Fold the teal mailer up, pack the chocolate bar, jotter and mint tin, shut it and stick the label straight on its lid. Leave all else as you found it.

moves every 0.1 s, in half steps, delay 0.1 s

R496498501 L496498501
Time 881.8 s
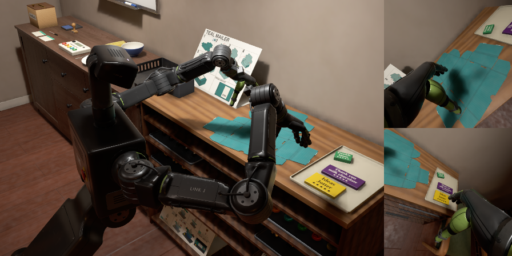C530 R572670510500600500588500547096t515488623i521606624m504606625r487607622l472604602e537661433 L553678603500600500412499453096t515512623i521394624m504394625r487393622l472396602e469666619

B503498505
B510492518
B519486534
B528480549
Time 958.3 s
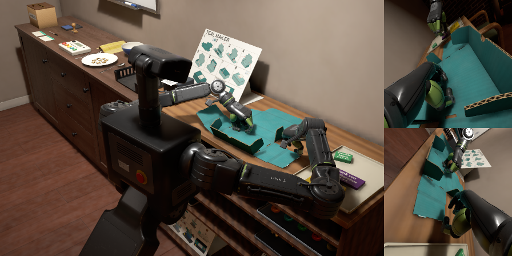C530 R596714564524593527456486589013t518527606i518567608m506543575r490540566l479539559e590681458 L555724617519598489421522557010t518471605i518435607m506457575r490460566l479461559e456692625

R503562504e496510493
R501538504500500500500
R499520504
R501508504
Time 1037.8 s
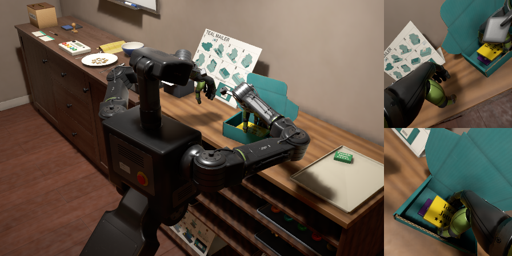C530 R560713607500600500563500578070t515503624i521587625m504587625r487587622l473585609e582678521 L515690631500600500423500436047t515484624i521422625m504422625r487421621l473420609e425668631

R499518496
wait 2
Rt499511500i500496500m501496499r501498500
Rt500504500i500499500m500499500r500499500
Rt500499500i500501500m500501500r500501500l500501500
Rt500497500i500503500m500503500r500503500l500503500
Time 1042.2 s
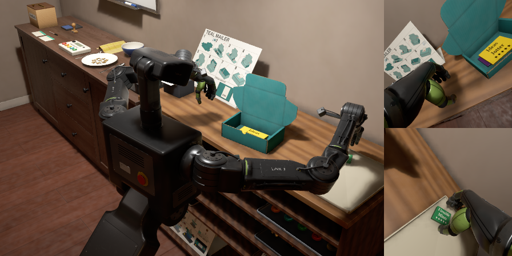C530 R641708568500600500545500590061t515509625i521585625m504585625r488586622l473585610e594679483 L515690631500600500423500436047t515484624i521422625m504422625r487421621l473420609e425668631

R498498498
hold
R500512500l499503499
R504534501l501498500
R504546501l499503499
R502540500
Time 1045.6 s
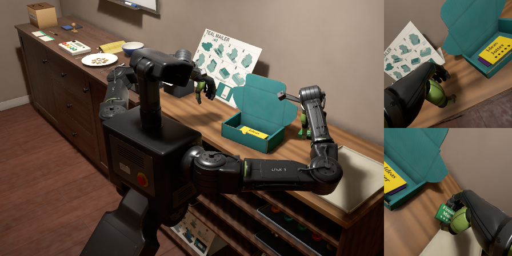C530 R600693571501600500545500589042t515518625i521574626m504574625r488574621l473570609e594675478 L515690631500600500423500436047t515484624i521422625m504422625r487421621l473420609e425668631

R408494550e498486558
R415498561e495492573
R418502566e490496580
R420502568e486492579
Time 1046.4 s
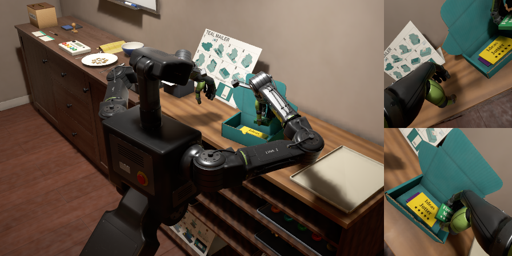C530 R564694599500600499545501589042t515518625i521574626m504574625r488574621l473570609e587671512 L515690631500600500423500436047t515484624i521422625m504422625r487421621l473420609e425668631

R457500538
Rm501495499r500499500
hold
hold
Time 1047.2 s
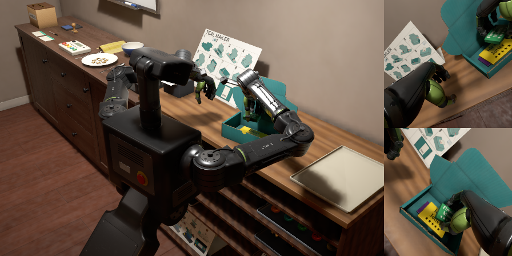C530 R558697604500600500545500590042t515518625i521574626m504574626r488574622l473570609e584671518 L516690631504600497425501434047t515484624i521422625m504422625r487421621l473420609e425668631

R507554503 L512498510483484479500
R504560501e504530491 L513498512483484475500
R500554498e503524493 L512498510483484475500
R497542496e501520496 L514498507483482475500
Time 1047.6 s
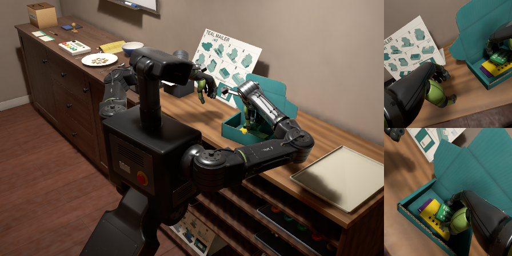C530 R559708605500600500545500589042t515518625i521574626m504574626r488574622l473570609e585677517 L519690633520597487433503426047t515484624i521422625m504422625r487421621l473420609e421672631

R499526496 L514498509483482475500
L514500509483484475500
R500500498 L515500511483484475500
R500498498 L515500513483484475500
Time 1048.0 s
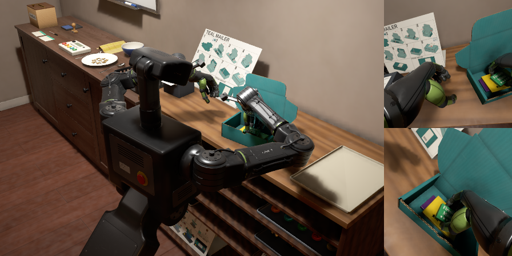C530 R559712605500600500545500589042t515518625i521574626m504574626r488574622l473570609e585679516 L523690636543587477446504416047t515484624i521422625m504422625r487421621l473420609e417676630

L518500517483484475500
Rt501515497 L519500523483484475500
L526502535483484477500
L534500554485486479500
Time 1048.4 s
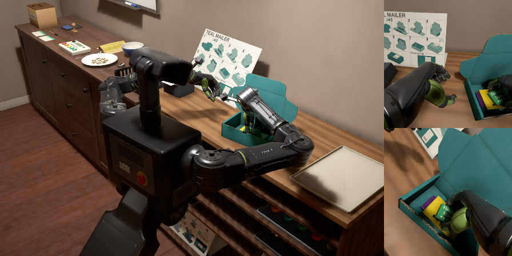C530 R559712605500600500545500589042t515518624i521574626m504574626r488574622l473570609e585679516 L528690642559576472456502410047t515484624i521422625m504422625r487421621l473420609e416681630

L543498567489490486500
L550496571494494493500e555500509
L564494560e573496509
L583494536502500500500e589494506
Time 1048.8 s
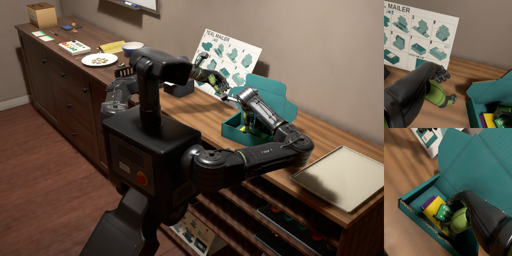C530 R559712605500600500545500589041t515518624i521574626m504574626r488574622l473570609e585679516 L539690657565570471460499408047t515484624i521422625m504422625r487421621l473420609e427682631

L572496514
L535496501
hold
hold
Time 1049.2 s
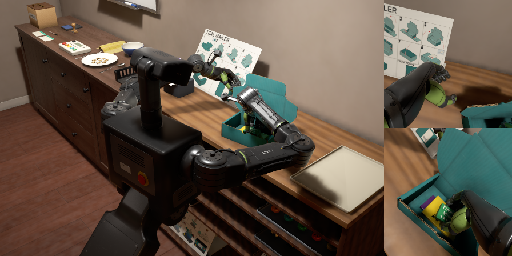C530 R559712605500600500545500589041t515518624i521574626m504574626r488574622l473570609e585679516 L549690659565571471460500408047t515484624i521422625m504422625r487421621l473420609e437681631

L500496498
hold
hold
hold
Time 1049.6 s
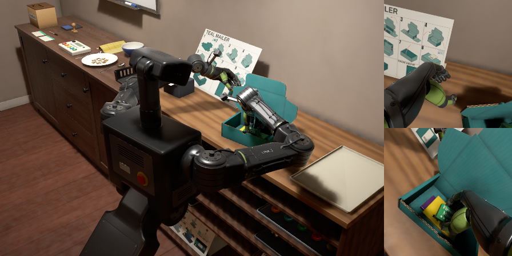C530 R559712605500600500545500589041t515518624i521574626m504574626r488574622l473570609e585679516 L549690659565571472460500408047t515484624i521422625m504422625r487421621l473420609e437681631

hold
R501498496 L499496496
L501496496
hold
R499496496
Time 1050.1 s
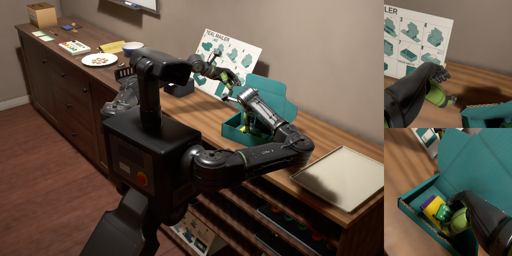C530 R559712605500600500545500589041t515518624i521574626m504574626r488574622l473570609e585679516 L549690659565571472460500408047t515484624i521422625m504422625r487421621l473420609e437681631

hold
R500498498t501517497i500490498m500494498 L503496493
R500508498t501519496r500498500 L517498472
R499516496i500489498 L527498452
Rt501520496 L507498454
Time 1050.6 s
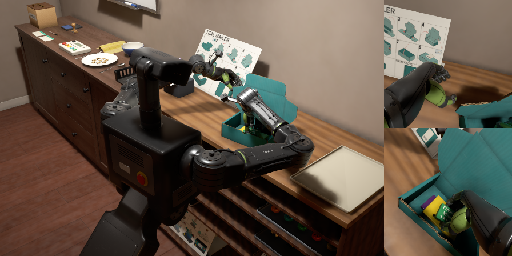C530 R559713605500600501545499589041t516518624i521574626m504574625r488574622l473570609e585680516 L553690652565571471460500408047t515484624i521422625m504422625r487421621l473420609e439681631

Rr500497499 L479500466
R500512498t501521495m500493498 L471500469
L477500466t500501500
Rt501521496r500498500 L486500464500506500500t500502501
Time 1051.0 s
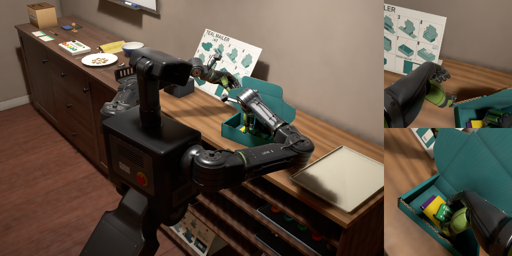C530 R559713605500600501545499590041t516518624i521574625m504574625r488574621l473570609e585680516 L548690647565571472460500408045t515483624i521422625m504422625r487421621l473420609e434682631

L499500464500514500500t500503501
L509498463500522500500
L517498464500528500500i500501500m500501500r500502500l500501500
L525498462500532500500e520498500
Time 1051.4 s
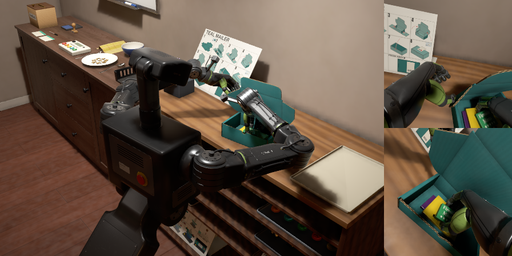C530 R559713605500600501545500589041t515518624i521574625m504574625r488574622l473570609e585680516 L548690639560570462447500415044t512482624i521422625m504422625r487421621l473420609e434683631

L529498463500532500500t503500500i500504500m500504500r500504500l500504500e529492500
L532496469500524500500t503495499i500502500m500501500e536498499
L533496473500516500500t504489499i500505500m500502500r500505500l500505500e534502497
L530498479t504481496i500509499m500504499
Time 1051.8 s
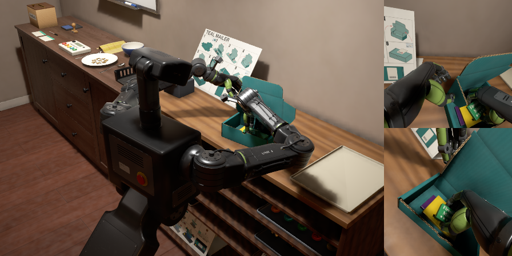C530 R559713605500600501545500589041t515518624i521574625m504574625r488574622l473570609e585680516 L554690633552571452432500427036t513476623i521426625m504425625r487426621l473424609e440683631

L528496488t504481495i500510498m500506499r500504500l499503500
L523498493500494500500t503493498i500504499m500503499l499502500
L520498498500488500500t502502501m500502500r500505500l500505500
L515496501500488500500t502503502i500499501l500505500
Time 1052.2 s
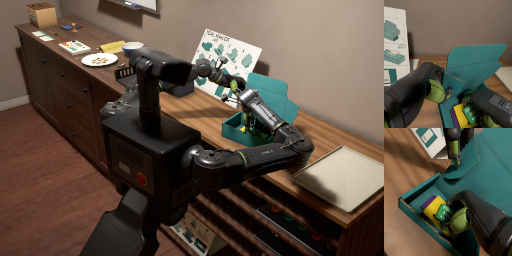C530 R559713605500600501545500589041t516518624i521574625m504574625r488574622l473570609e585680516 L559690632553571453434500425018t513464621i521434624m504430624r487431621l472428609e444682631

L509498502500490500500m500501501
L505500503t502499501i500501501m500501501r500502500
L503500504t502497500i500502500m500502500l500501500
Lt502496500m500502500r500502500l500502500
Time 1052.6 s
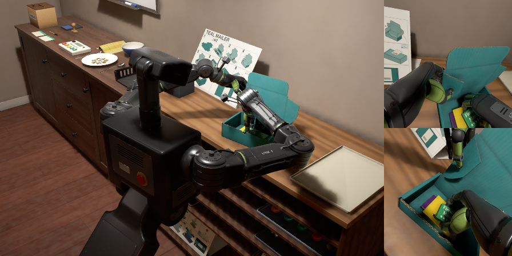C530 R559713605500600501545499589041t516518624i521574625m504574625r488574622l473570609e585680516 L560690633555571455437500422018t514466622i521434625m504432625r487434621l472432609e445682630

Lt502496499i500502499m500503499r500502500l500503500
Li500502500m500502500r500502500
L502500498t501497500i500502500
Lt501497500m500501500l500501500
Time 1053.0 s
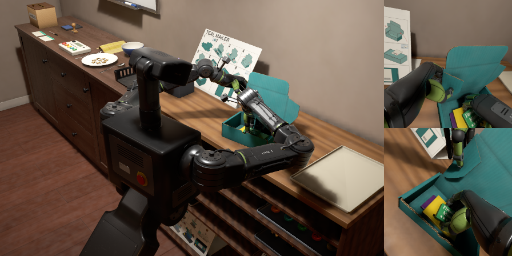C530 R559713605500600501545499589041t516518624i521574625m504574625r488574622l473570609e585680516 L560690633555571455437500422014t514464622i521436624m504434625r487436621l472435609e445682630

Lt501497500i500501500m500501500r500502500l500501500
L500498498t501495499i500502500m500502500l500502500
L497498495t501494499i500503500m500502500
L496500491t502493498i500505499m500503500r500502500l500502500
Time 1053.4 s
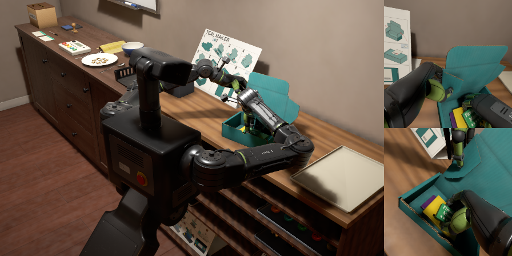C530 R559713605500600501545500589041t516518624i521574625m504574625r488574622l473570609e585680516 L559690632555571456437500422011t514462622i521437625m504436624r487438621l472436609e445682631

L496500493t502492497i500506498m500503499l500502500
Lt502491497i500507498m500503499r500503500l500502500
Lt501491497
Lt501491497i499506498m500502500
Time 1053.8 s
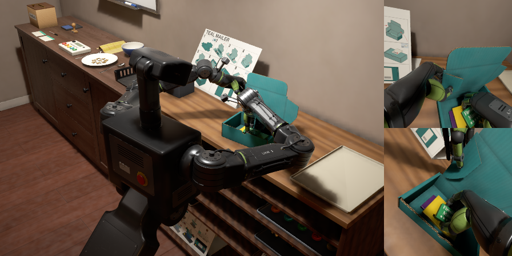C530 R559713605500600501545500589041t516518624i521574625m504574625r488574622l473570609e585680516 L559690632555571456437500422005t515459622i521440624m504439624r487440621l473439609e444682631

Lt501490497i499506499m500502500r501502499l500501500
Lt501490496i499507498m500502499r501503499
Lt501489496i500508498m500503499l500501500
L498498500t501488495i500509497m500503499l500502500
hold
Lt501487495
